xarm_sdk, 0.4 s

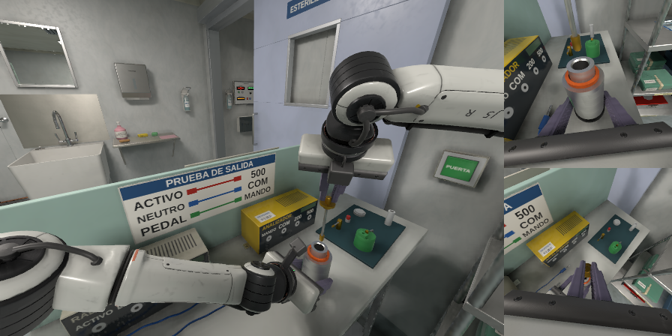R 455 -294 1158, 45 -34 -83, -59 -81 1, 13. L 453 -291 915, 33 -76 -56, -92 -40 0, 67. Base. Camera 159 -26 1368, 89 -27 -38, -29 -96 0
right.set_servo_cartesian([454.7, -294.3, 1157.9, 179.4, -34.4, -36.0])
right.set_gripper_position(85)
left.set_servo_cartesian([452.9, -291.4, 915.1, 179.7, -55.8, -66.0])
left.set_gripper_position(447)
base.move(0.0, 0.0, 0.0)

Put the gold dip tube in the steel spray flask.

right.set_servo_cartesian([454.0, -292.7, 1151.5, 179.5, -34.2, -36.1])
right.set_gripper_position(60)
left.set_servo_cartesian([452.8, -291.4, 916.1, 179.7, -55.9, -65.9])
left.set_gripper_position(394)
base.move(0.1, 0.0, 0.0)
